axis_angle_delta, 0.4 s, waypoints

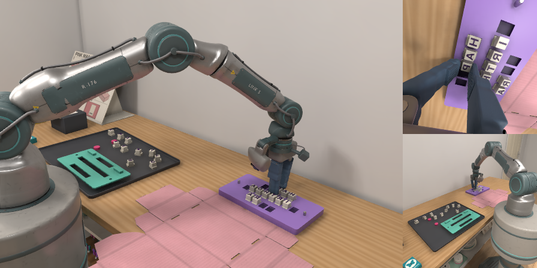R 695 -229 794, -2 0 -100, -99 -15 2, 22. Base. Camera -66 -869 1371, 55 74 -38, 81 -59 2

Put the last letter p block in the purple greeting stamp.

position: -0.4 0.7 2.2; rotation: -0.56 -0.68 -0.48 0.4; gripper: 2.6
base: 0.0 -0.1 0.0
